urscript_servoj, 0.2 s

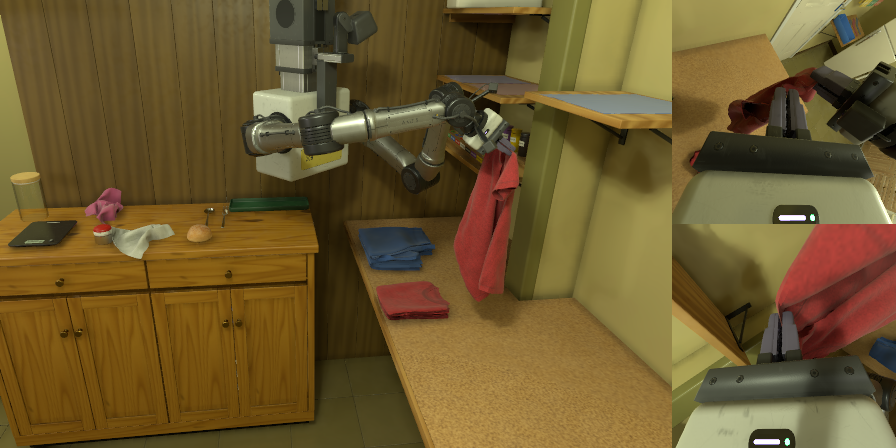R joints 104 22 -89 67 103 -44 -89, 728 -26 592, 54 63 -55, -44 -35 -83, 3. L joints 63 -9 -20 95 -2 -97 42, 657 34 599, 88 -11 -47, 9 -92 38, 2. Torso joints 642. Base. Camera 1181 -1232 891, -59 71 -39, 76 65 2
servoj([1.8090, 0.3763, -1.5607, 1.1615, 1.8050, -0.7649, -1.5506]) # right
rq_move(248) # right
servoj([1.0991, -0.1580, -0.3513, 1.6657, -0.0390, -1.6964, 0.7347]) # left
rq_move(249) # left
set_torso([0.642])
set_base([0.000, 0.000, 0.0000])

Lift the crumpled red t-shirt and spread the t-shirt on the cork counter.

servoj([1.8177, 0.3865, -1.5784, 1.1959, 1.7337, -0.7232, -1.5719]) # right
rq_move(249) # right
servoj([1.0965, -0.1577, -0.3519, 1.6704, -0.0395, -1.6987, 0.7346]) # left
rq_move(221) # left
set_base([0.000, 0.000, 0.0001])
